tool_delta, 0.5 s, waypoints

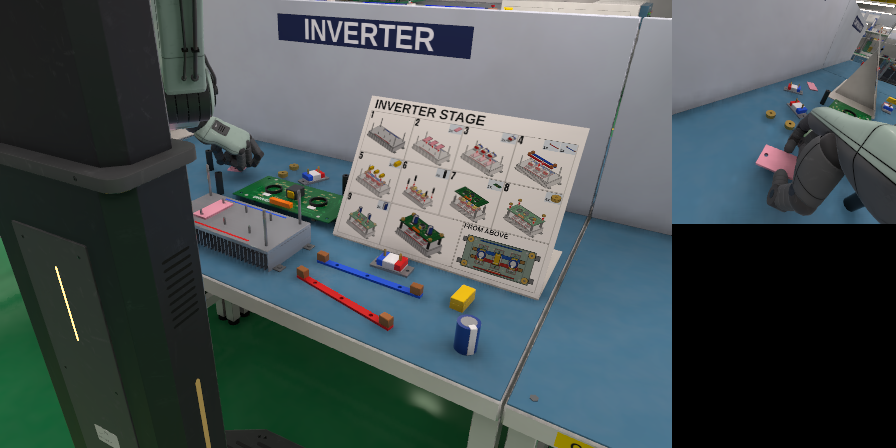R -253 491 1265, 8 93 36, 98 0 -22, 18, tips 23 30 129, 23 81 131, 8 53 80, -13 50 71. Base. Camera 517, 0 46 89, 100 0 0

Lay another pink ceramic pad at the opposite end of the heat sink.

R470610440494500515485t500507497i501493497m500501497r500501497 B500500500
